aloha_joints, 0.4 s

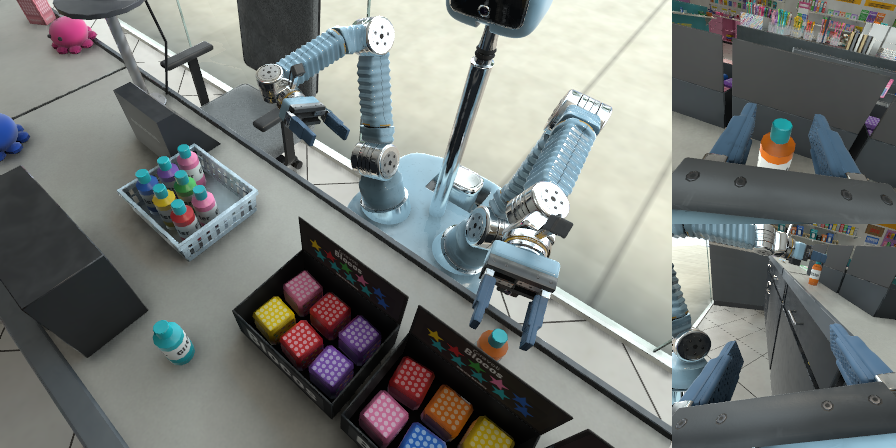R joints -2 -23 -15 119 61 88 60, 308 -170 957, 17 98 -7, 93 -13 36, 94. L joints 37 -24 31 110 103 -8 69, 511 341 1034, 96 26 -7, 26 -97 0, 58. Torso joints 249. Camera 833 324 1561, -46 -41 -79, -67 75 0
[0.644, -0.425, 0.545, 1.917, 1.806, -0.136, 1.211, 0.62, -0.032, -0.404, -0.255, 2.069, 1.057, 1.538, 1.041, 1.00, 0.249]

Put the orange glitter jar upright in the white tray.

[0.802, -0.437, 0.638, 1.910, 1.712, -0.064, 1.346, 0.62, -0.032, -0.403, -0.255, 2.068, 1.057, 1.539, 1.041, 1.00, 0.249]
